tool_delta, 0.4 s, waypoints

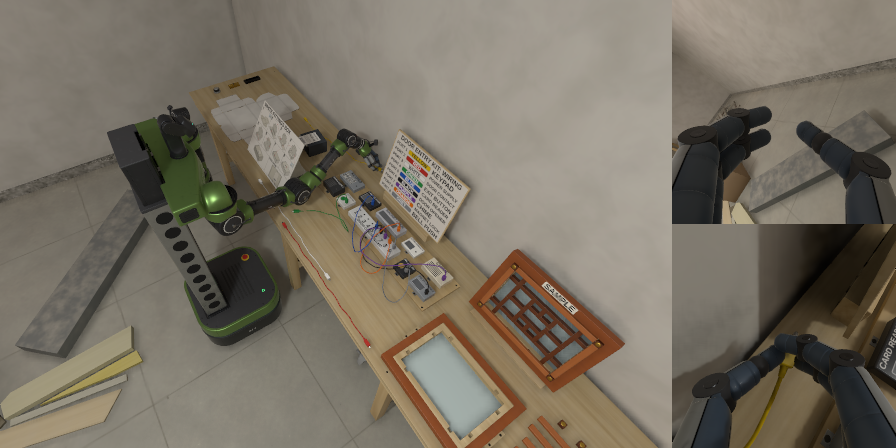R 214 1273 1371, 63 70 -33, -30 -17 -94, 0, tips 0 -8 144, 12 1 144, -12 15 147. L -1014 1272 1709, -96 25 10, 25 72 64, 22, tips 0 20 145, 12 -20 147, -12 -19 147. Base. Camera 1360, 0 79 62, 100 0 0

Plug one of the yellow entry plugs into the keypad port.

R599544381522505517500t500506498i500498499m500487494 L500500500500500500499t500499500i500499500m500499500 B500500500
